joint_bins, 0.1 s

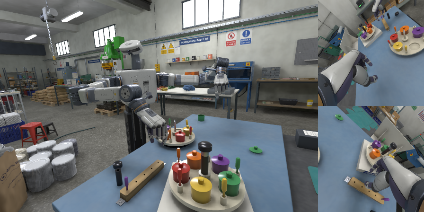R joints 85 37 -82 74 80 -56 8, 704 -171 137, 1 1 -100, 86 50 1, 21, tips 15 22 124, 15 72 126, 6 44 74, -10 41 66, -22 39 59. L joints 79 60 -58 91 97 -78 -21, 581 299 239, 1 0 -100, -64 77 0, 20, tips 15 -22 124, 15 -72 125, 6 -43 74, -10 -40 66, -21 -39 60. Torso joints 693. Base. Camera 1217 -420 416, -87 44 -23, 47 88 -5

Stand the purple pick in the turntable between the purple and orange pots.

126 129 132 115 134 127 111 54 128 128 128 128 128 128 128 128 128 128 128 128 128 128 128 128 128 128 128 128 128 128 53 128 128 128 128 128 128 128 128 128 128 128 128 128 128 128 128 128 128 128
